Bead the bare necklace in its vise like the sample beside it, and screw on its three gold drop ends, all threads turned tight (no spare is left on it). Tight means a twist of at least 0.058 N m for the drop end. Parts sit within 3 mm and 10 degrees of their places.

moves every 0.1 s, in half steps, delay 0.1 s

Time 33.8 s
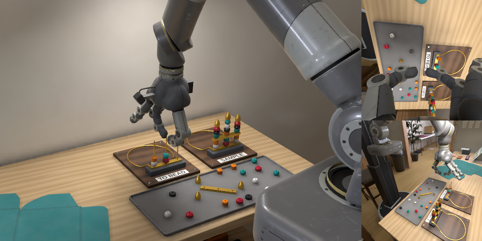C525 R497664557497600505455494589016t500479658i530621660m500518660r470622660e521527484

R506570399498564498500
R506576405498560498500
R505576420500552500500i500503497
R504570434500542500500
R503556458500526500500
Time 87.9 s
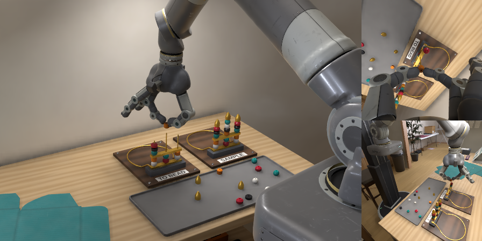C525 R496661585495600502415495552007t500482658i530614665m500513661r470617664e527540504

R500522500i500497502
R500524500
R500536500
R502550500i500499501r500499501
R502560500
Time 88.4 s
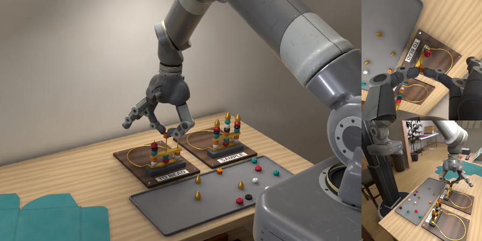C525 R496671585496600502415495552007t500482658i530611667m500513661r470618663e525545507

R500550502
R500528500
R500510500
hold
hold
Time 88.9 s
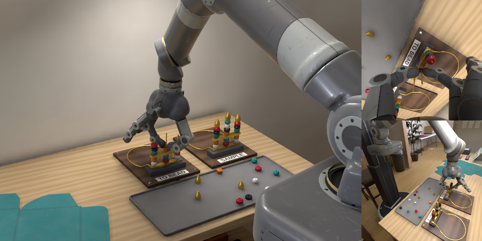C525 R496678585495600502415495552007t500482658i530611668m500513661r470617664e525550509

hold
R500498500
R500494500t500501500m500499500
R500484500t500499500m500501500
R500470500t500497500m500502500
R500446500t500496500m500504500
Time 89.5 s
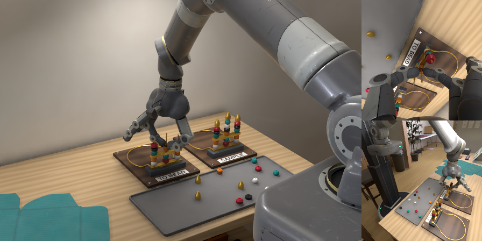C525 R496676585495600502415495552008t500482658i530611668m500513661r470617664e525547508

R504430498i500506496m500506500r500503497
R513438491500496500500i500510493r500506495
R529460482500488498500i500510492r500505496
R556488468500476498500i500507494
R581512455500464500500i500504496m500500499r500505496e542454493
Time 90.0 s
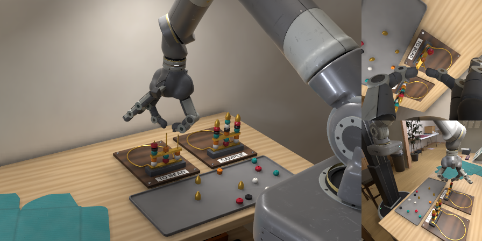C525 R500661582495600503411495546017t500479658i530620661m500519661r470621661e531535503

R597530446498454500500
R597540444498448500500
R597548446500450500500i500503497r500503497
R597550446500454500500
R597554444498466498500i500503497r500503497
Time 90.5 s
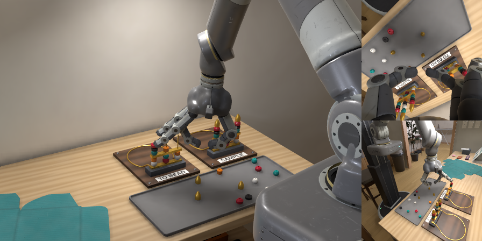C525 R527672567494600501400494502018t500478658i530619662m500519660r470622659e548527506

R591556446498482498500i500506494
R581556453500492500500r500504496
R568550462
R546538473
R525526484
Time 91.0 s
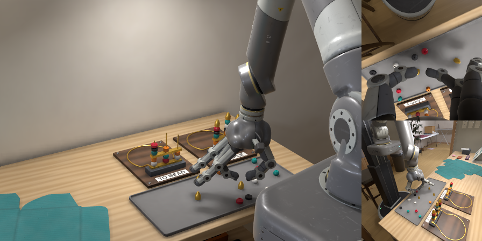C525 R549686554494600500401494488018t500478658i530619662m500519660r470622659e560529512

R510512493
R502502500
hold
hold
R500518500
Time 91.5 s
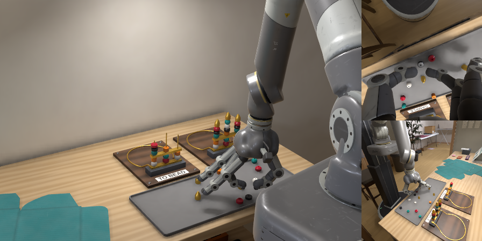C525 R551689553495600500401495489018t500478658i530619662m500519660r470622659e561530513

R500532500
R500530502
R500518502
R502510498
R500506500
